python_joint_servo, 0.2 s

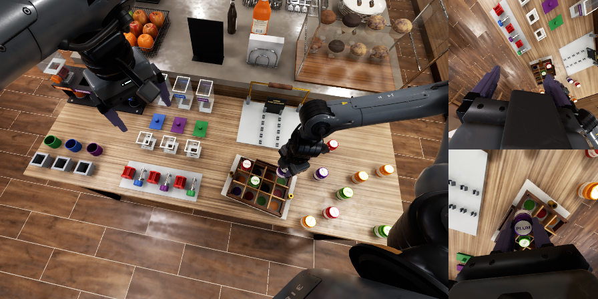R joints 66 80 -99 131 -66 -24 60, 264 -355 901, 0 0 -100, -97 24 0, 38. L joints 127 -6 -114 70 -78 44 163, 508 -50 1244, 0 0 -100, 0 -100 0, 94. Torso joints 736. Base. Camera 207 -36 1606, 32 -24 -91, -60 -80 0
right.servo_j([1.144, 1.399, -1.726, 2.280, -1.159, -0.421, 1.044])
right.gripper.move(0.038)
left.servo_j([2.220, -0.112, -1.988, 1.216, -1.358, 0.771, 2.843])
left.gripper.move(0.094)
torso.move(0.736)
base.move(0.000, 0.000, 0.000)

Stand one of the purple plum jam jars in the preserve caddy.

right.servo_j([1.215, 1.218, -1.765, 2.288, -1.236, -0.434, 1.245])
right.gripper.move(0.000)
left.servo_j([2.223, -0.112, -1.988, 1.214, -1.360, 0.774, 2.840])
torso.move(0.734)
